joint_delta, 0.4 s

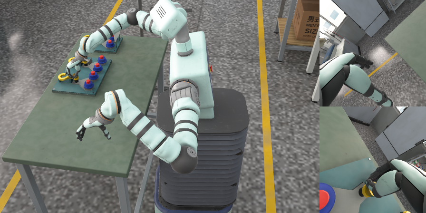R joints 88 63 -84 87 82 -52 57, 650 -226 863, 0 0 -100, 98 20 0, 0, tips 20 40 98, 17 48 104, 3 55 105. L joints -10 89 57 120 125 -107 61, 393 428 1087, 0 0 -100, -100 0 0, 81, tips 13 10 103, 18 -89 104, 3 -89 105. Torso joints 185. Base. Camera 100 1316 2022, 5 -75 -66, -100 -4 -2

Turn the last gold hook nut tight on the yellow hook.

R499500499500501497502544t491468506i500517503m500510500 L501500498498499502498500 B500500500
